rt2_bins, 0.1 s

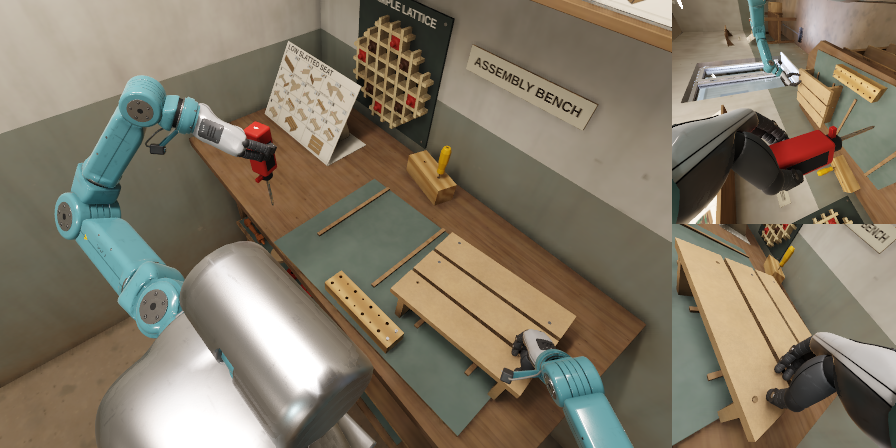R 516 -248 125, 0 0 -100, 91 41 0, 25, tips 16 28 125, 24 69 126, 6 68 125. L 379 378 451, 79 6 -61, -7 100 0, 36, tips 15 -21 124, 24 -72 126, 6 -71 125. Base. Camera 21 -173 959, 47 44 -77, 68 -73 0

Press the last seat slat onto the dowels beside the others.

0 128 128 131 128 128 128 194 128 128 128 128 128 128 128 128 128 128 128 128 128 128 128 201 128 128 128 128 128 128 128 128 128 128 128 128
